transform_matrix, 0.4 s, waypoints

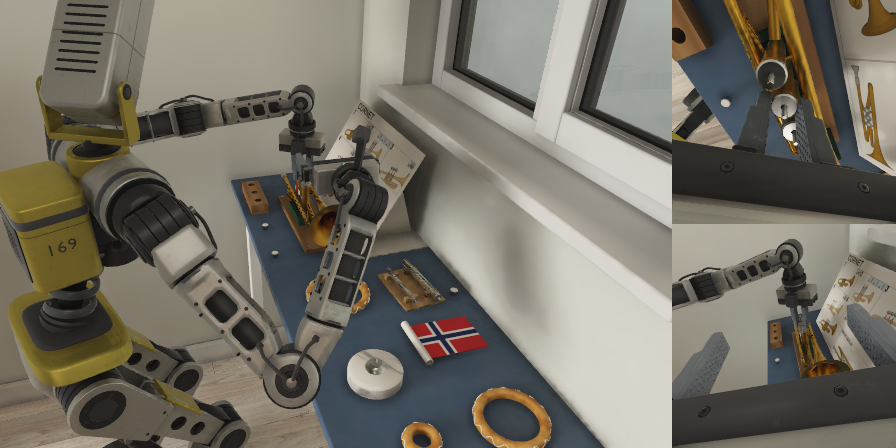R 397 -206 348, 42 91 -7, 91 -42 2, 110. L 564 111 135, 0 0 -100, 58 -81 0, 24. Base. Camera -200 -924 763, 56 65 -52, 77 -64 2
right matrix: 0.012 0.909 0.417 0.397 0.075 -0.417 0.906 -0.206 0.997 0.021 -0.073 0.348; gripper: 0.110
left matrix: 0.813 0.582 -0.002 0.564 0.582 -0.813 0.003 0.111 0.000 -0.004 -1.000 0.135; gripper: 0.024
base: 0.000 0.000 0.000

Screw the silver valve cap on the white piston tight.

right matrix: 0.012 0.909 0.417 0.398 0.075 -0.417 0.906 -0.206 0.997 0.021 -0.074 0.348
left matrix: 0.870 0.493 0.001 0.564 0.493 -0.870 0.000 0.111 0.000 0.000 -1.000 0.135; gripper: 0.000
